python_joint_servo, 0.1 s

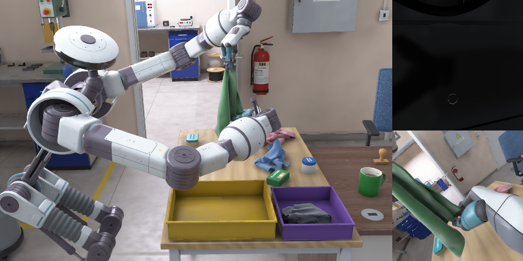R joints 111 23 -72 73 139 -64 4, 758 149 163, -76 53 -37, 57 82 0, 0, tips 23 47 154, 33 63 155, 7 58 153. L joints 139 33 -67 71 131 -111 -65, 730 139 405, 0 0 -100, 57 82 0, 0, tips 24 -45 154, 32 -63 155, 7 -59 154. Torso joints 282. Base. Camera 621 -1490 757, -3 93 -37, 100 2 -3
right.servo_j([1.935, 0.395, -1.248, 1.268, 2.430, -1.110, 0.070])
right.gripper.move(0.000)
right.move_thumb(0.023, 0.047, 0.154)
right.move_index(0.033, 0.063, 0.155)
right.move_middle(0.007, 0.058, 0.153)
left.servo_j([2.426, 0.568, -1.175, 1.239, 2.290, -1.941, -1.140])
left.gripper.move(0.000)
left.move_thumb(0.024, -0.045, 0.154)
left.move_index(0.032, -0.063, 0.155)
left.move_middle(0.007, -0.059, 0.154)
torso.move(0.282)
base.move(0.000, 0.000, 0.000)

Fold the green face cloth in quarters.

right.servo_j([1.935, 0.394, -1.248, 1.267, 2.429, -1.111, 0.069])
right.move_thumb(0.025, 0.078, 0.142)
right.move_index(0.028, 0.043, 0.146)
right.move_middle(0.007, 0.051, 0.149)
left.gripper.move(0.001)
left.move_thumb(0.025, -0.076, 0.141)
left.move_index(0.028, -0.041, 0.145)
left.move_middle(0.007, -0.052, 0.149)
